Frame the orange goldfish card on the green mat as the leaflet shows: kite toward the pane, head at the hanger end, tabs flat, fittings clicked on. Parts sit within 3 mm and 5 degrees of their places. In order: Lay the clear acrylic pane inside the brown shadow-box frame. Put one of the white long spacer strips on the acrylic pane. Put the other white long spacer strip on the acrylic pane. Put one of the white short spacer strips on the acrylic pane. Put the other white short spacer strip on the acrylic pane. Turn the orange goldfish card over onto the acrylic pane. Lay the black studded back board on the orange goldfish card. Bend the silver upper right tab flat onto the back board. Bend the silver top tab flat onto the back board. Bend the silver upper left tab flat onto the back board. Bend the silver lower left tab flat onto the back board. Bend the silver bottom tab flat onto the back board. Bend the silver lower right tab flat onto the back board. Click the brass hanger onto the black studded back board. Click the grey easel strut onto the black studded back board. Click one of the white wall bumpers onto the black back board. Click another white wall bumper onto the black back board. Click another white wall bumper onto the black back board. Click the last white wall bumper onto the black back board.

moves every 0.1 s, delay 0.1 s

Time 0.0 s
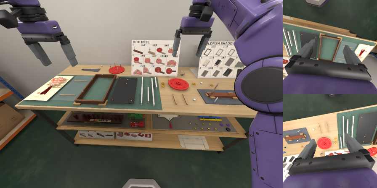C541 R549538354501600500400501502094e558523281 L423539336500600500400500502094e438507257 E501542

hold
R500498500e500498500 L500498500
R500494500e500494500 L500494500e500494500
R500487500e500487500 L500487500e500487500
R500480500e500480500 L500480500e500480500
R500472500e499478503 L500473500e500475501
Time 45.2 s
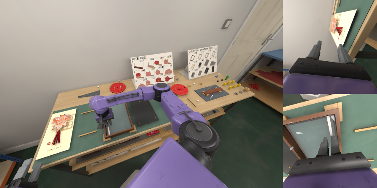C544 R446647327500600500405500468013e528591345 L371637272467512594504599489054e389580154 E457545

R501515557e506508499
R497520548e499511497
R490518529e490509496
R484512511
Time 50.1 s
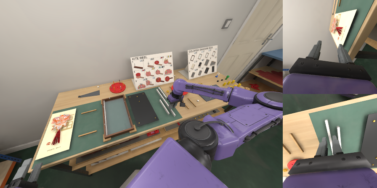C544 R558646358500600500406500467020e610564297 L371637272467512594504599489054e389580154 E457545

R502525498
R501518499
hold
hold
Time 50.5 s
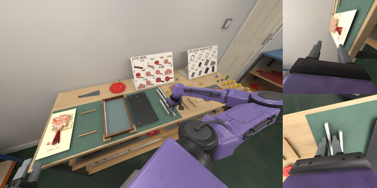C545 R558654357500600499406500466020e609566299 L371637272467512594504599489054e389580153 E457545

hold
R500500500500500500480
hold
hold
hold
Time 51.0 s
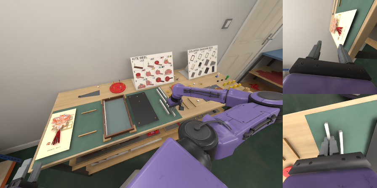C544 R558654357500600499406500466007e609566300 L371637272467512594504599489054e389580154 E457545

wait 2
R500487500
R498473500
R492460498
R481456493
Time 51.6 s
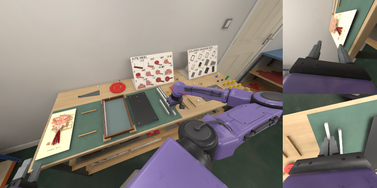C545 R558649357500600500406500466007e609565298 L371637272467512594504599489054e389580153 E457545

R462466487
R443480482
R430493478
R425498476
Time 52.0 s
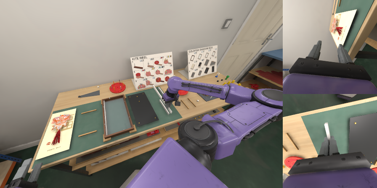C544 R544639353501600500406500466007e608564300 L371637272467512594504599489054e389580154 E457545

R424500475
R424500475
R424500475
R424500475
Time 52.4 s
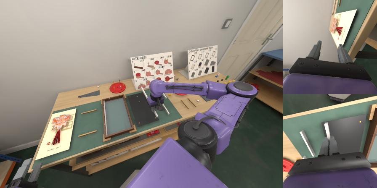C544 R519638345501600500406501466007e599570318 L371637272467512594504599489054e389580154 E457545

R423500475
R425500476500501500500
R432503478
R441505481e440523525
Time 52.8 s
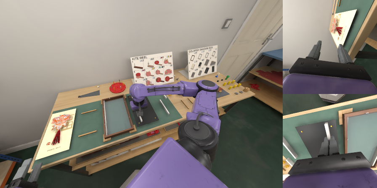C544 R496639338501600499406501467007e580581336 L371637272467512594504599488054e389580153 E457545

R454509485 Le501501499
R465511488
R480510493
hold
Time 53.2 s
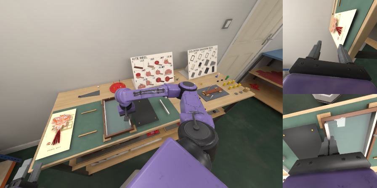C544 R478641332501600499406501467007e561588343 L371638272467512594504599488054e389581153 E457545

hold
R500500500
hold
hold
hold
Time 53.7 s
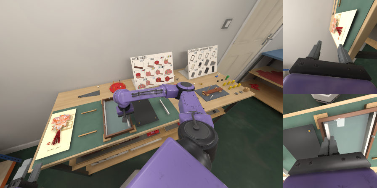C544 R476642331501600500406500467007e559589344 L371637272467512594504599489054e389581153 E457545

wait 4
R500507500
R500513499
R500518499
R500518499
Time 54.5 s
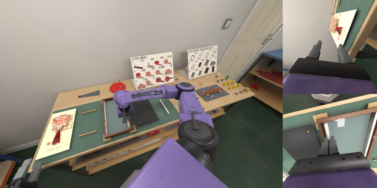C544 R476645331501600500406501467007e559590344 L371637272467512594504599489054e389581153 E457545

R500518500
R500517500
R500514500
R500511500
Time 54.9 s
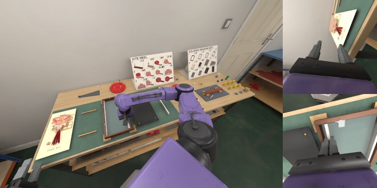C544 R476651331501600499406501467007e559592343 L371637272467512594504599489054e389581153 E457545

hold
R500503500500500501514
R501501500499500500506
hold
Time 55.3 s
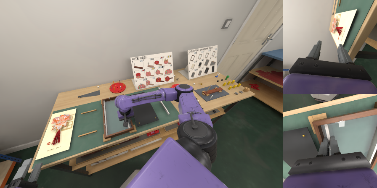C544 R476653331500600500406500467021e559593343 L371637272467512594504599489054e389581153 E457545

hold
R500498500
R500489500501500500500
R498480502
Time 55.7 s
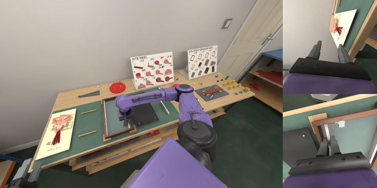C544 R476653331500600499406500467013e559593343 L371637272467512594504599489054e389581153 E457545

R488478512e491496503
R477483523
R466494534
R461504541e464507504
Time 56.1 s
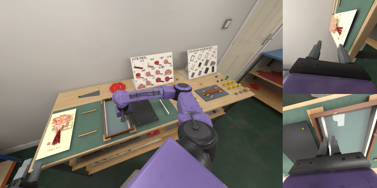C544 R473647335500600500406500467013e556592344 L371638272467512594504599489054e389581154 E457545

R464515542e467512501
R473521540e474515498
R490518530e490510498
R505512519501500501500
